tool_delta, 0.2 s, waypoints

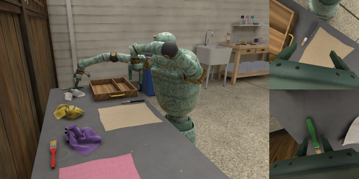R -531 541 1627, -34 94 -9, 27 1 -96, 42. L 4 379 1272, 0 100 0, 58 0 -82, 110. Base. Camera 563, 0 33 94, 100 0 0

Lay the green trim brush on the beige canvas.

R502500504500500500500 L500500500
